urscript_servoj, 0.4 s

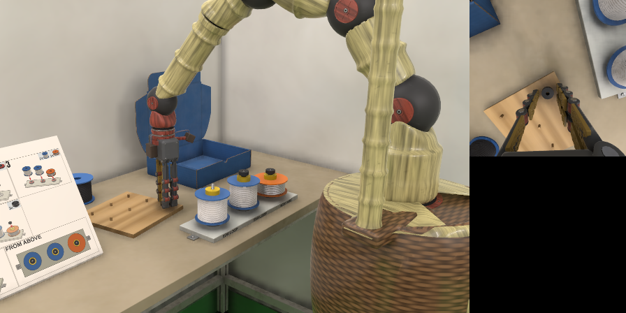R joints -18 34 33 75 0 39 -65, 640 198 41, -1 0 -100, -99 13 1, 40. Torso joints 250. Base. Camera -512 947 596, 72 -63 -30, -66 -76 1
servoj([-0.3117, 0.5854, 0.5731, 1.3069, 0.0070, 0.6754, -1.1381])
rq_move(177)
set_torso([0.250])
set_base([0.000, 0.000, 0.0000])

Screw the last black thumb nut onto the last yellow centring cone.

servoj([-0.3122, 0.5914, 0.5743, 1.3034, 0.0058, 0.6722, -1.1368])
rq_move(225)
set_base([0.000, 0.000, 0.0001])
